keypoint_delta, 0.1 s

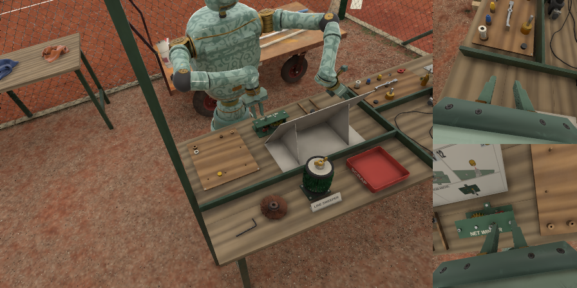R 70 914 1001, 13 98 -17, -93 6 -37, 26. L 506 951 1113, 60 77 21, 32 1 -95, 37. Base. Camera 1025, -11 73 67, 99 15 0

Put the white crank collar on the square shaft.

R444507488513496493507497482 L500500500 B500500500
